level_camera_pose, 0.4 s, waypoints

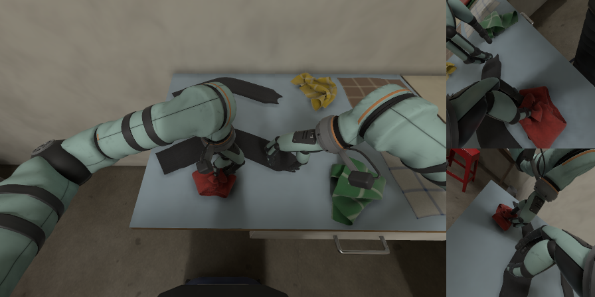R 134 358 210, 0 100 0, -90 0 43, 29, tips 12 19 104, 18 60 106, 3 60 106. L -7 402 210, -40 91 -9, -89 -41 -20, 2, tips 13 -30 104, 18 -44 105, 4 -44 105. Base. Head 0 38. Camera 567, 0 82 58, 100 0 0
R533590302500600500410500543029t500500500i500500500m500500500 L498600302460591491411459480002t500500500i500500500m500500500 B500500500 E500500

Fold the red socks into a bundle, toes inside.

R533590303500600500410500543029 L499600302468595493407468480019t499506500i500489500m499489500 B501501500 E501500
